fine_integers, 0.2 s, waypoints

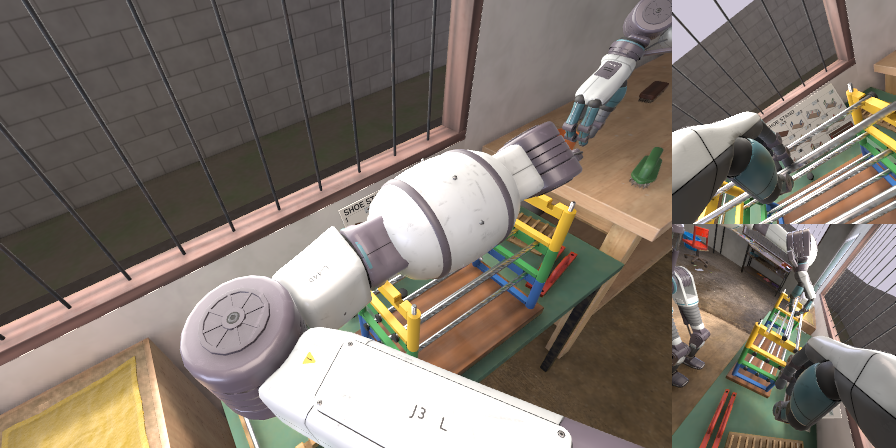R 590 -418 433, 0 0 -100, 8 100 0, 19, tips 22 38 153, 34 77 155, 9 78 154. L 567 0 401, 3 0 -100, -100 -1 -3, 8, tips 21 -44 153, 33 -72 154, 9 -72 154. Base. Camera 211 444 918, 68 -30 -67, -51 -85 -13
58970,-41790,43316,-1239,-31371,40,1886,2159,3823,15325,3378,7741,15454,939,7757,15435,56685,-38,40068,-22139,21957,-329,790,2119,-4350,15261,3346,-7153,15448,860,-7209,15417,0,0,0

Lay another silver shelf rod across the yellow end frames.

58989,-41830,43346,-1238,-31373,36,1865,2167,3849,15321,3381,7737,15455,941,7753,15438,56660,-185,38578,-22190,21885,-272,0,2234,-5425,14989,3249,-6586,15254,825,-6723,15216,18,-58,0
